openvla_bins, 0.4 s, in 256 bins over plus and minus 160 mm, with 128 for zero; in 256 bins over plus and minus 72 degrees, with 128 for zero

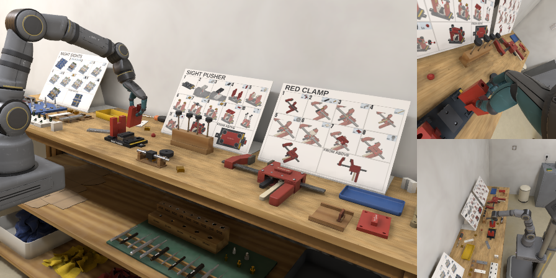R -265 -98 1305, -22 89 40, 87 37 -34, 11, tips 13 26 104, 20 49 105, 6 49 105. Base. Camera 422, 7 -96 -28

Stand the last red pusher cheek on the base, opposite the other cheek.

126 154 136 128 138 132 0 127 128 129 128 128 128 128 128 128 128 128 128
